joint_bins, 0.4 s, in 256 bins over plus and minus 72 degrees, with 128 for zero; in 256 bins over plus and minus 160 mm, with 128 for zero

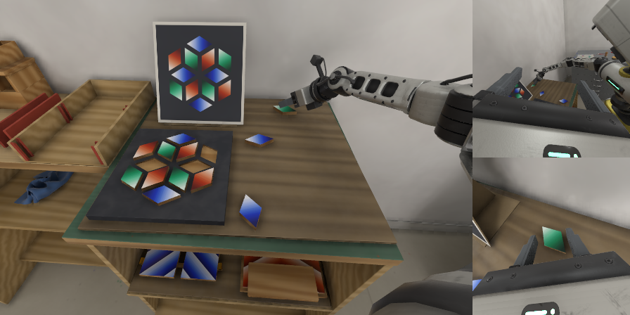R joints 73 59 -87 54 -65 27 -32, 652 -482 57, 77 13 -62, 17 -99 0, 57. L joints 75 42 -13 88 -47 86 -47, 402 184 503, -3 -100 -7, -93 5 -37, 110. Torso joints 412. Base. Head -25 43. Camera 115 -35 430, 66 -31 -68, -42 -91 0

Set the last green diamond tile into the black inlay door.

127 125 129 124 130 129 125 132 128 128 128 128 128 128 128 255 128 128 128 128 128 128
